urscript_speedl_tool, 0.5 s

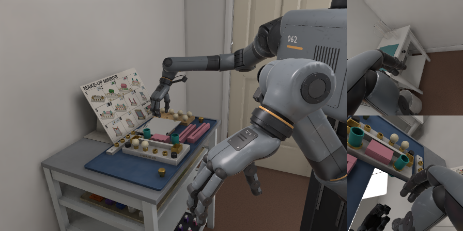R -75 465 1165, 3 100 3, -66 4 -75, 42, tips 16 18 124, 26 76 124, 6 76 124, -13 40 66. L 79 303 355, 0 100 0, 96 0 28, 96, tips 17 13 122, 29 -106 123, 6 -107 125, -18 -107 121. Camera 1346, -2 38 92, 100 4 0

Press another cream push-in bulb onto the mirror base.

speedl(in_tool([-0.106, -0.204, 0.023, -0.07, 0.02, 0.72]), a=5) # right
rq_move(143) # right
set_thumb([0.000, 0.000, 0.000]) # right
set_index([0.000, 0.000, 0.000]) # right
set_middle([0.000, 0.000, 0.000]) # right
set_ring([0.000, 0.000, 0.000]) # right
speedl(in_tool([0.000, 0.000, 0.000, 0.00, 0.00, 0.00]), a=5) # left
rq_move(0) # left
set_thumb([0.000, 0.000, 0.000]) # left
set_index([0.000, 0.000, 0.000]) # left
set_middle([0.000, 0.000, 0.000]) # left
set_ring([0.000, 0.000, 0.000]) # left
